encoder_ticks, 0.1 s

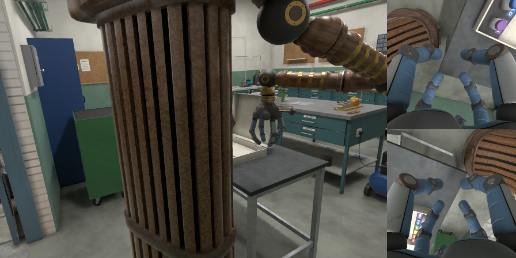R joints 42 68 -107 133 63 -93 -41, 429 -70 247, 0 0 -100, -70 71 0, 52, tips 0 -36 178, 36 0 179, 0 36 179, -36 0 179. L joints 57 81 -114 138 65 -81 -50, 432 188 249, 0 0 -100, 71 71 0, 56, tips 0 37 179, 38 0 179, 0 -38 179, -38 0 179. Torso joints 524. Base. Camera -566 -466 590, 74 62 -26, 63 -77 -5
2524,2826,836,3561,2764,985,1581,52,0,-36,178,36,0,179,0,36,179,-36,0,179,2693,2968,749,3615,2791,1125,1479,56,0,37,179,38,0,179,0,-38,179,-38,0,179,524,0,0,2048

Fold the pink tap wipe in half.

2525,2826,836,3562,2764,985,1580,52,0,-36,178,36,0,179,0,35,178,-36,0,178,2692,2968,749,3616,2791,1124,1481,56,0,38,179,39,0,179,0,-37,178,-38,0,179,524,1,44,1986
